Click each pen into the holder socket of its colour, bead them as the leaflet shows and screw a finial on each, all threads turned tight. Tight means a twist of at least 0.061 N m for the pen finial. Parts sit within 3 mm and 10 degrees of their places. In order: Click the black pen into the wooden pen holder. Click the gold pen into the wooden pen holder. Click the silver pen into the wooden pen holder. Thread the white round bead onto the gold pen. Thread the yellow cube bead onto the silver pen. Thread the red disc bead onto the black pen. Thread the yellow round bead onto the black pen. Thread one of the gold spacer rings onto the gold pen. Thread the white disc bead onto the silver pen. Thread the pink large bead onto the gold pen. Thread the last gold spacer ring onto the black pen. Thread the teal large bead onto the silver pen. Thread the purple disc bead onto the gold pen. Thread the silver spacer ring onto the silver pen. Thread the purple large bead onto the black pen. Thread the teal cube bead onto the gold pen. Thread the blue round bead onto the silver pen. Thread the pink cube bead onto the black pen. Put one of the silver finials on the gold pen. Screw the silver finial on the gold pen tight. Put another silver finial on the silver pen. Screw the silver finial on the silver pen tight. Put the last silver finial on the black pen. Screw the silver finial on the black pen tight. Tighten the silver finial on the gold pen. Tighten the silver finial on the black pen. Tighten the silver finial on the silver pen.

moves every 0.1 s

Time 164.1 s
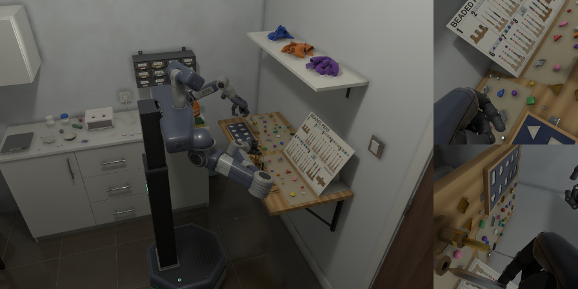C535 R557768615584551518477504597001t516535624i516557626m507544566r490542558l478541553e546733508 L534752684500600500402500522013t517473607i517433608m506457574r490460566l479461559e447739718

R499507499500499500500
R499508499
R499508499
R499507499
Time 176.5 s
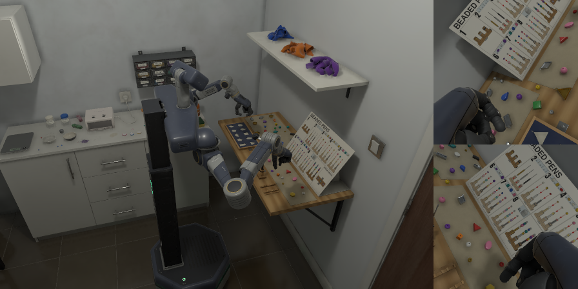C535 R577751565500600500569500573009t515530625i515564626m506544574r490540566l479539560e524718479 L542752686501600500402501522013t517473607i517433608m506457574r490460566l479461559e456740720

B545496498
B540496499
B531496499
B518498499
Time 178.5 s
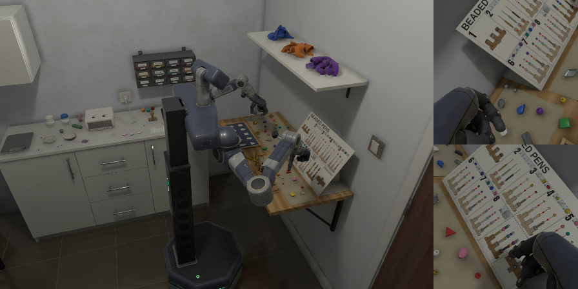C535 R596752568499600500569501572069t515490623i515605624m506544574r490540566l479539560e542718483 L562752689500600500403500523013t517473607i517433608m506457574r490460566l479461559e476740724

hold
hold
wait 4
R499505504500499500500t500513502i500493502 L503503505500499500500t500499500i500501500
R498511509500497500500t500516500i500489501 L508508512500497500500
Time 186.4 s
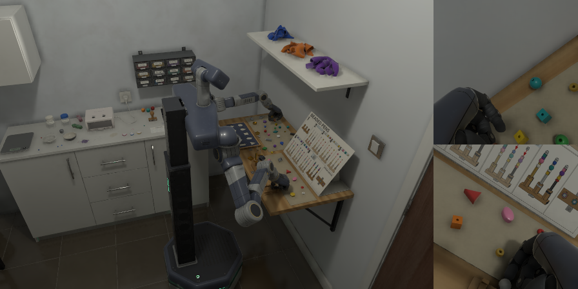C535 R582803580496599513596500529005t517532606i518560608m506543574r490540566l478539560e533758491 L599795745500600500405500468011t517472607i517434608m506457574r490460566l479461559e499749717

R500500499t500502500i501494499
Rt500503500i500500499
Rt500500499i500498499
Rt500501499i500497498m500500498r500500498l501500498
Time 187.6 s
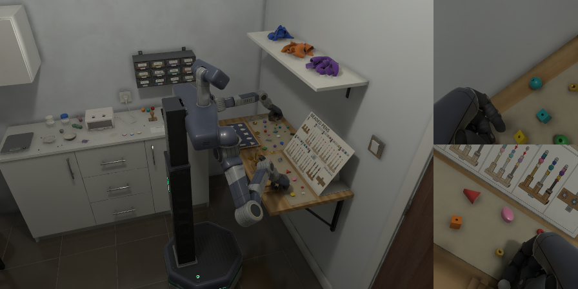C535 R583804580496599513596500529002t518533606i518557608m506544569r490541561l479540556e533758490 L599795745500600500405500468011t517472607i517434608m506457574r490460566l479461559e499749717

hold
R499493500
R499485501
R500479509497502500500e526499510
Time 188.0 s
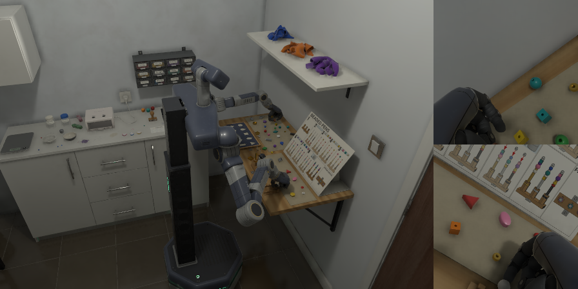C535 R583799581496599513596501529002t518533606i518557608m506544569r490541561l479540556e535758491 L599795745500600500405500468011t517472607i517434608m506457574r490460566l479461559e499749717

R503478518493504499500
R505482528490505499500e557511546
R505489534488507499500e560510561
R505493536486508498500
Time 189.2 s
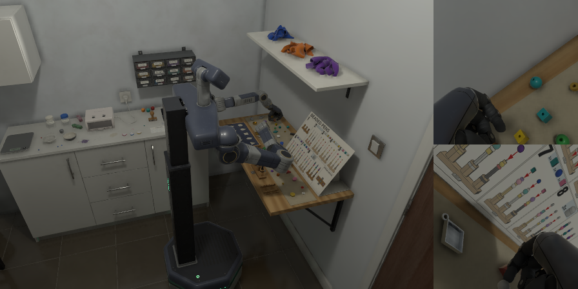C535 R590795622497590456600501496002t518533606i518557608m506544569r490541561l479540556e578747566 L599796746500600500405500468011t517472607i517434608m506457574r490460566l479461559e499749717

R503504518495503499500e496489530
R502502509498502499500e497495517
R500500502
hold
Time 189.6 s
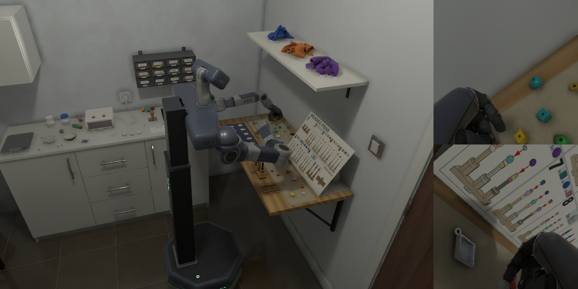C535 R591796626497588453600500494002t518533606i518557608m506544569r490541561l479540556e577743574 L599795746500600500405500468011t517472607i517434608m506457574r490460566l479461559e499749718

hold
R501504498500499500500
R502509497
R501510497
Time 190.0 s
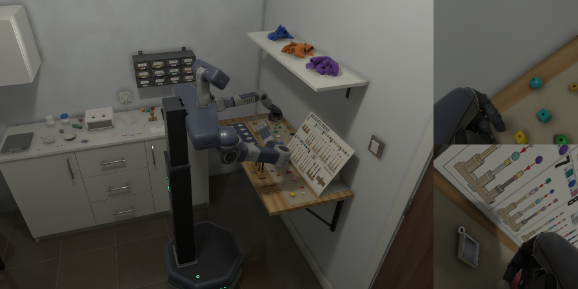C535 R592798626497588453600500495002t518533606i518557608m506544569r490541561l479540556e577744574 L599795746500600500405500468011t517472607i517434608m506457574r490460566l479461559e499749718

R500508498
R499507499
R499506499
R499504499
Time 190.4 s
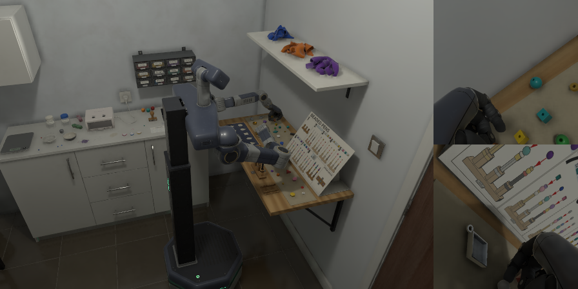C535 R592801626497588453600500495002t518533606i518557608m506544569r490541561l479540556e577746573 L599795746500600500405500468011t517472607i517434608m506457574r490460566l479461559e499749718

R499503499
hold
R500501499
hold
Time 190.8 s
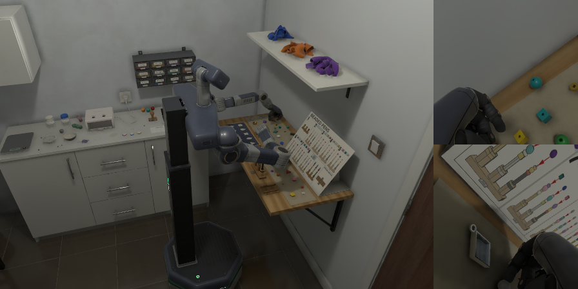C535 R592802626497588453600500495002t517533606i518557608m506544569r490541561l479540556e576747574 L599795746500600500405500468011t517472607i517434608m506457574r490460566l479461559e499749718

hold
Ri500498499
Ri500499500
Rt500499500i500501500
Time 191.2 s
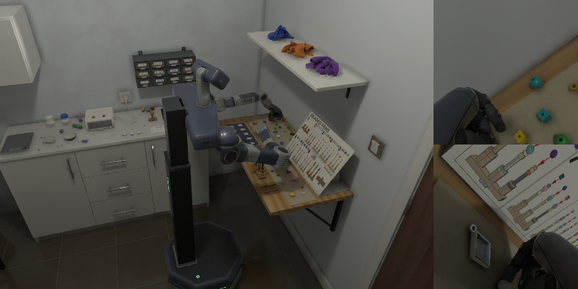C535 R592802626497588453600500495002t517533606i518557608m506544569r490541561l479540556e576747574 L599795746500600500405500468011t517472607i517434608m506457574r490460566l479461559e499749718

Rt500497500i500502500
Rt500496501i500504499
Rt500495501i499505500
Ri499507500m500500503r500500502l500500502
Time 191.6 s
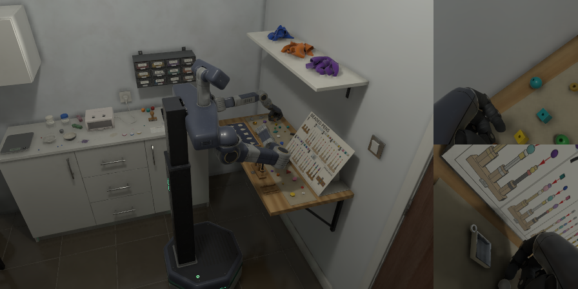C535 R592802626497588453600500495009t517528607i518562608m506543569r490541561l479540556e576747573 L599795746500600500405500468011t517472607i517434608m506457574r490460566l479461559e499749718

Rt500498500m500500504r500499503
Rm500500504l500499502
Rm500500503r500500502l500500502
Rr500500502
hold
Rl501500501
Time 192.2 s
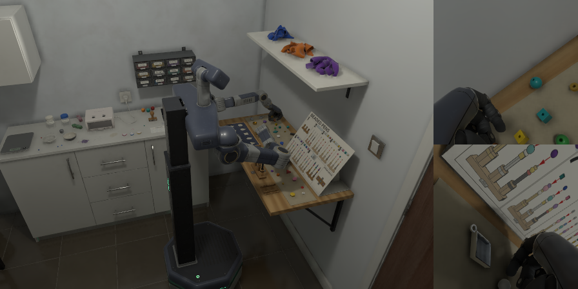C535 R592802626497588453600500495013t517527606i517566608m506543574r490540566l479539559e576747574 L599795746500600500405500468011t517472607i517434608m506457574r490460566l479461559e499749718

hold
hold
R500492498
R500485498501499500500
R500488498504496502500
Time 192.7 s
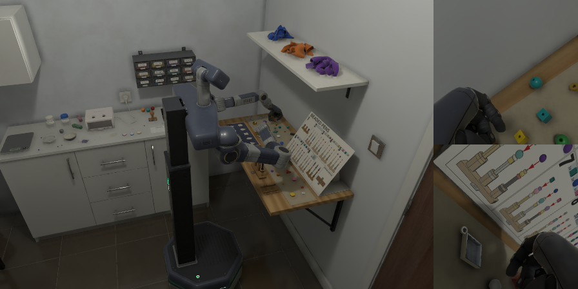C535 R592798626498589455600501496013t517527606i517566608m506543574r490540566l479539560e577745573 L599795746500600500405500468011t517472607i517434608m506457574r490460566l479461559e499749718

R500494498508492505500
R501497497510489506500
R501498496511488506500e506500469
R501499497512488507500e505499467
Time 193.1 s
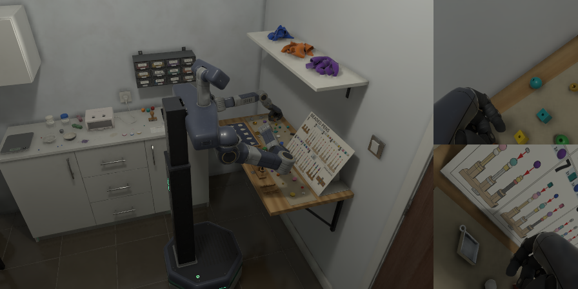C535 R592798625496595468599509514013t517527606i517566608m506543574r490540566l479539560e580746562 L599795745500600500405500468011t517472607i517434608m506457574r490460566l479461559e499749718

R501498497512488507500
R502498497512488507500
R502499497513488507500
R502499497513488507500
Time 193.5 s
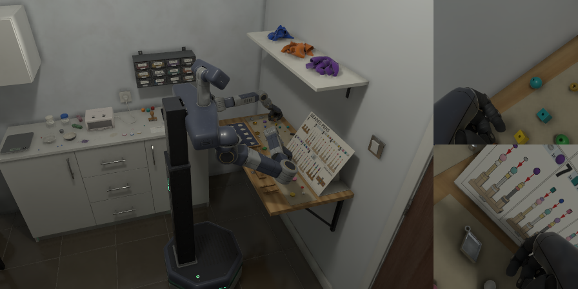C535 R593797625490598485593515534013t517527606i517566608m506543574r490540566l479539560e580748547 L599795746500600500405500468011t517472607i517434608m506457574r490460566l479461559e499749718

R502499497512488507500
R502500497512489506500
R502500497512489506500
R502500497512488507500
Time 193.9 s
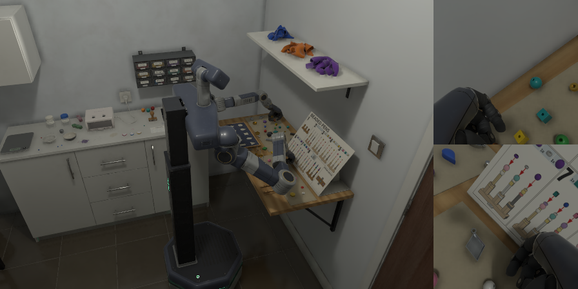C535 R594797625481598500583516553013t517527606i517566608m506543574r490540566l479539560e576752534 L599795746500600500405500468011t517472607i517434608m506457574r490460566l479461559e499749718

R502500497513488507500
R502500497512488507500e489508480
R502500497512488507500
R503500498513488506500
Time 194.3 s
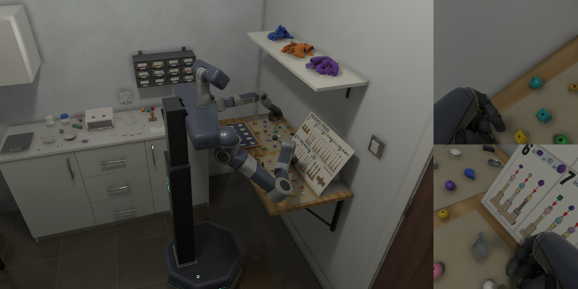C535 R595798625469594513570513570013t517527606i517566608m506543574r490540566l479539560e571756525 L599795745500600500405500468011t517472607i517434608m506457574r490460566l479461559e499749718

R502501498513488506500
R502501497512488507500
R502501497511488507500
R502502498511489506500
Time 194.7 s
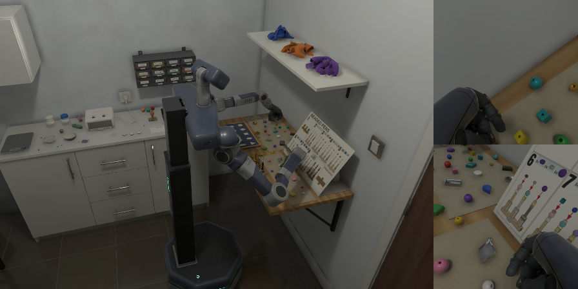C535 R596798625457587523555506583013t517527606i517566608m506543574r490540566l479539560e566762523 L599795745500600500405500468011t517472607i517434608m506457574r490460566l479461559e499749718

R502502499510490505500
R501500499508492504500
R500500499505495503500
R500500499503498501500
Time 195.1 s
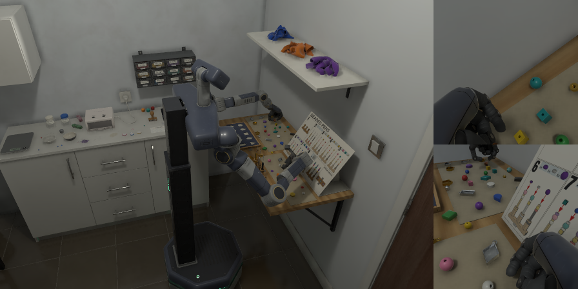C535 R596798625449582527546500589013t517527606i517566608m506543574r490540566l479539560e565765525 L599795746500600500405500468011t517472607i517434608m506457574r490460566l479461559e499749718

hold
R499499498500500500500
hold
R499500499
R497501501500499500500
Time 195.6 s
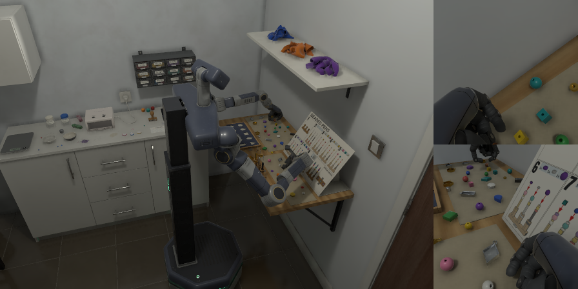C535 R596798625449582527546499589013t517527606i517566608m506543574r490540566l479539560e564765525 L599795745500600500405500468011t517472607i517434608m506457574r490460566l479461559e499749718

R495503502499498500500
R492505503499497500500
R490506504499496500500
R489508505e501500504
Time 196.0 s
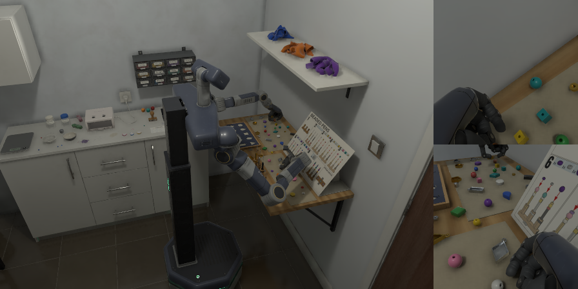C535 R593801627448582523542501591013t517527606i517566608m506543574r490540566l479539560e565766527 L599795746500600500405500468011t517472607i517434608m506457574r490460566l479461559e499749718

R490508504500499500500
R493507502
R496505501
hold
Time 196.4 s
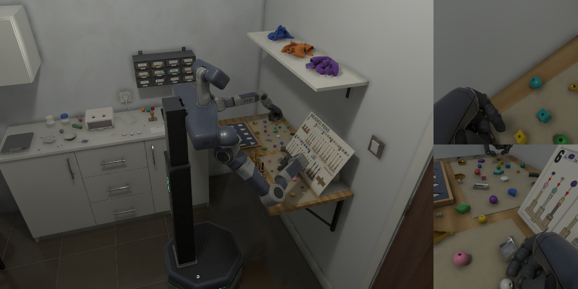C535 R590803628448582523542500591013t517527606i517566608m506543574r490540566l479539559e564767527 L599795745500600500405500468011t517472607i517434608m506457574r490460566l479461559e499749717

R498502499
hold
Rr500500501
Rt500504500i500496500
R497502500t500505500i500495500
Ri500495500
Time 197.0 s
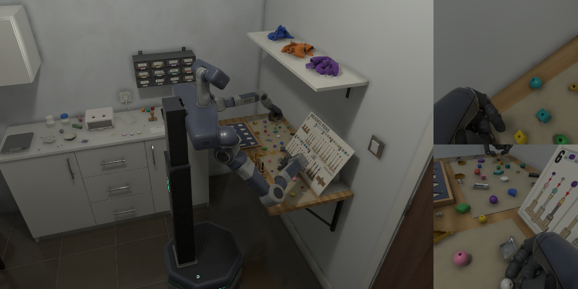C535 R590803628449583524542500591007t517531607i518563608m506543574r490540566l479539560e564767527 L599795745500600500405500468011t517472607i517434608m506457574r490460566l479461559e499749717

Rt500503500i501495500
Ri501495500
Rt500502500i501495500
Rt501500500i500499500
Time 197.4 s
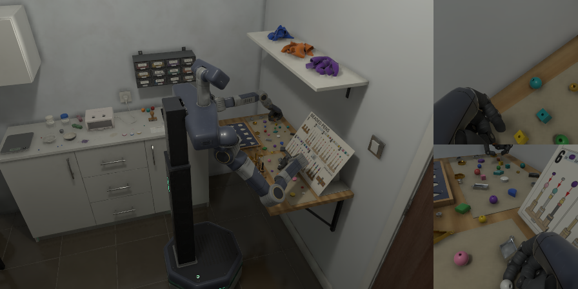C535 R590803628449583524542500591003t517533607i519558609m506543574r490540566l479539560e564767527 L599795745500600500405500468011t517472607i517434608m506457574r490460566l479461559e499749717

Rt500500498i500498498m500500499r500501499l500500499
Rm500500497r500500497l500500498
Rt500503499i500497499l500500497
Rm500500497r500500497
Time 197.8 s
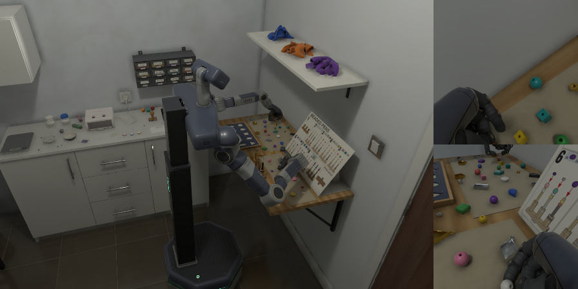C535 R590803628449583523542500591003t517533606i518558608m506543571r490540564l479539557e564767527 L599795746500600500405500468011t517472607i517434608m506457574r490460566l479461559e499749717

Rm500500497r500500497l500501498
R498501499t500502499r500501498l500501498
R498500499r500501498
R498493499
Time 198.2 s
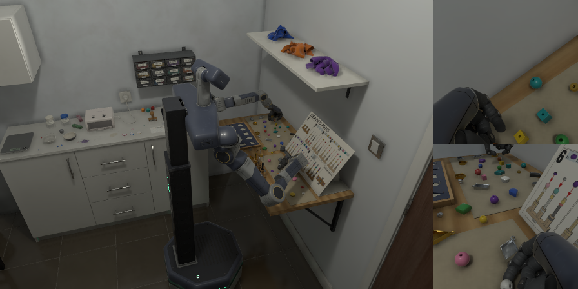C535 R590803628448582523541501591002t518533606i518558608m506543568r490541561l478540555e564767528 L599795746500600500405500468011t517472607i517434608m506457574r490460566l479461559e499749717

R497483499
R492470499498501497500
R485462499496502493500e510481488
R475457499494503489500
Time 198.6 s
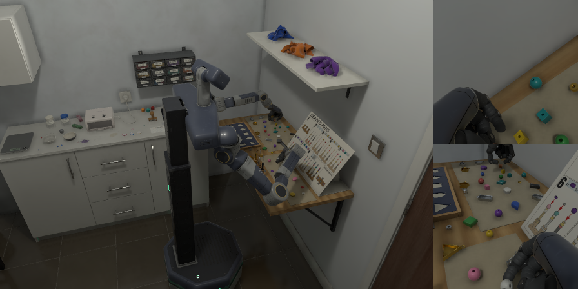C535 R586790628455587520544501590002t518533606i518558608m506543568r490541561l479540555e566762524 L599795745500600500405500468011t517472607i517434608m506457574r490460566l479461559e499749718

R469456499492504486500
R468457499491504485500
R468458499492504485500
R467458500492504485500e524458516
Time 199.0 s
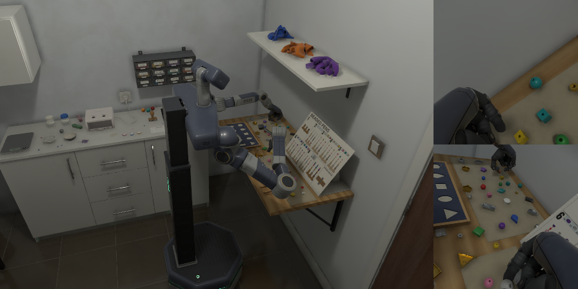C535 R573771627478597511550501587002t518534606i518558608m506543568r490541561l479540555e574748523 L599795746500600500405500468011t517472607i517434608m506457574r490460566l479461559e499749718

R466460500491504485500e526453526
R464467500492504487500e522456533
R463477499494503489500e515463537
R471490499496502493500t500501500i501497498e509477529
